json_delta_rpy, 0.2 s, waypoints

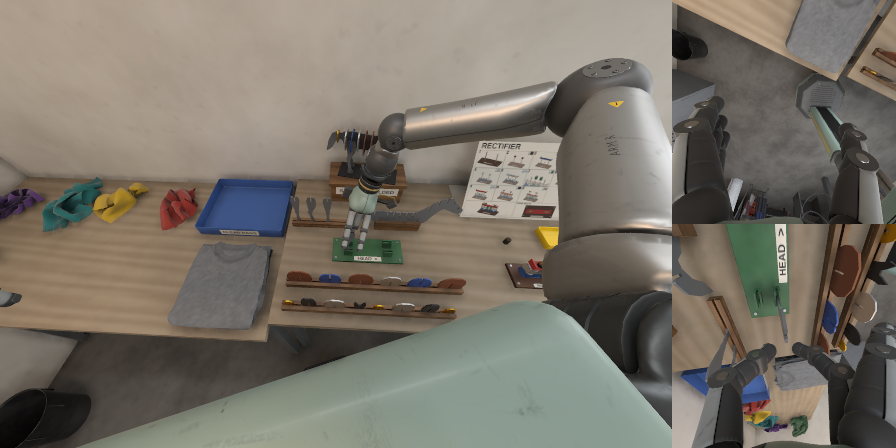R 517 -181 188, -3 29 -96, -95 30 12, 17, tips 0 -18 145, 23 97 134, 0 17 146, -23 97 134. L 340 445 461, 0 0 -100, 0 -100 0, 126, tips 0 76 145, 23 -74 147, 0 -74 147, -23 -74 147. Base. Head -16 53. Camera 125 -20 754, 57 -17 -80, -28 -96 0

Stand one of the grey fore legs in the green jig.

{"right": {"position": {"x": 44.0, "y": 9.5, "z": 17.4}, "rotation": {"roll": -0.1, "pitch": 0.1, "yaw": 0.0}, "thumb": {"thumb_x": 0.0, "thumb_y": -0.3, "thumb_z": 0.0}, "index": {"index_x": 0.0, "index_y": 4.3, "index_z": -3.5}, "middle": {"middle_x": 0.0, "middle_y": 0.8, "middle_z": -0.1}, "ring": {"ring_x": 0.0, "ring_y": 4.3, "ring_z": -3.5}}, "left": {"position": {"x": -0.3, "y": 0.0, "z": -0.1}, "rotation": {"roll": 0.0, "pitch": 0.1, "yaw": 0.0}}, "base": {"forward": 0.0, "left": 0.1, "turn_left": 0.0}, "head": {"pan": 0.2, "tilt": 0.0}}
